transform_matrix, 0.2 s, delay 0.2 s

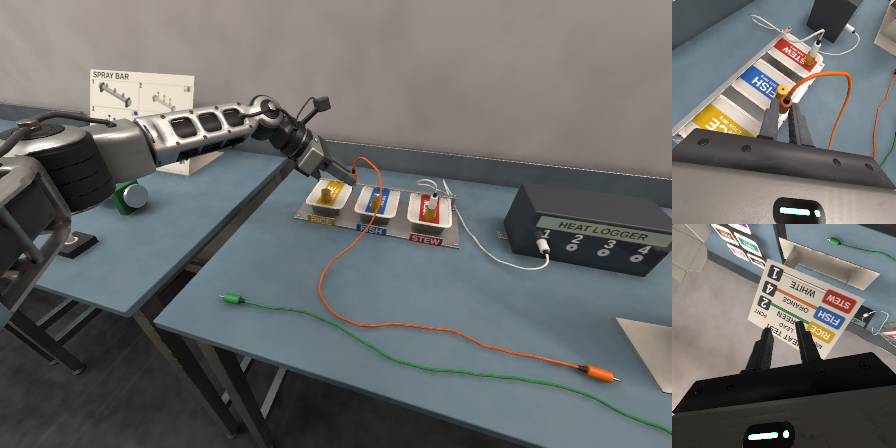R 123 -503 342, 81 -40 -42, 3 75 -66, 32. L 636 153 137, 35 -69 -63, -89 -45 0, 14. Base. Head 17 38. Camera 122 25 420, 75 23 -61, 29 -96 0
right matrix: -0.580 0.028 0.814 0.123 -0.522 0.755 -0.398 -0.503 -0.625 -0.656 -0.423 0.342; gripper: 0.032
left matrix: 0.283 -0.894 0.348 0.636 -0.564 -0.449 -0.693 0.153 0.775 0.000 -0.631 0.137; gripper: 0.014
base: 0.000 0.000 0.000
head: 0.296 0.661

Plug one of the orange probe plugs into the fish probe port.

right matrix: -0.580 0.028 0.814 0.123 -0.522 0.755 -0.398 -0.503 -0.625 -0.655 -0.424 0.342
left matrix: 0.281 -0.894 0.349 0.656 -0.558 -0.448 -0.698 0.113 0.781 0.001 -0.625 0.119; gripper: 0.000
